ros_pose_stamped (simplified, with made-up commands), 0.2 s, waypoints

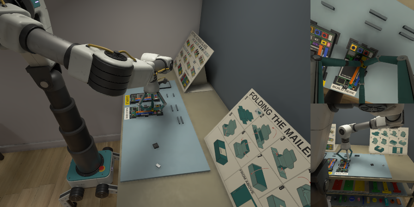R 474 -50 14, 0 0 -100, -10 -100 0, 11, tips 0 -11 166, 10 5 167, -11 5 167. Base. Camera 432 -774 633, 6 79 -61, 99 -11 -4
pose: {position: {x: 0.4738, y: -0.0503, z: 0.0138}, orientation: {x: 0.999, y: -0.048, z: -0.002, w: 0.002}}
gripper: {position: 0.0105}
thumb: {thumb_x: 0.0000, thumb_y: -0.0110, thumb_z: 0.1663}
index: {index_x: 0.0103, index_y: 0.0051, index_z: 0.1673}
middle: {middle_x: -0.0115, middle_y: 0.0053, middle_z: 0.1671}
base: {forward: 0.0000, left: 0.0000, turn_left: 0.000}

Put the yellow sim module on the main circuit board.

pose: {position: {x: 0.4863, y: -0.0451, z: 0.0117}, orientation: {x: 1.000, y: 0.004, z: -0.002, w: 0.002}}
gripper: {position: 0.0073}
index: {index_x: 0.0077, index_y: 0.0050, index_z: 0.1658}
middle: {middle_x: -0.0092, middle_y: 0.0047, middle_z: 0.1655}
base: {forward: -0.0001, left: 0.0000, turn_left: 0.000}
